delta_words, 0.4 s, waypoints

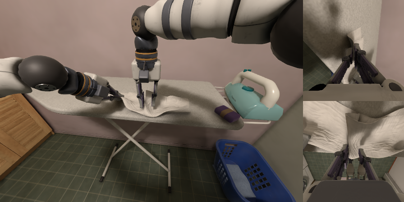R -14 220 311, 0 100 1, 100 0 -6, 29. L -144 228 355, 31 67 68, 28 -74 61, 3. Camera 1151, 0 58 82, 100 0 0

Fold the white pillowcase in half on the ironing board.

R right 5 up 25 ccw 3 tipright 1 close 1 L near 1 tipaway 0 close 3
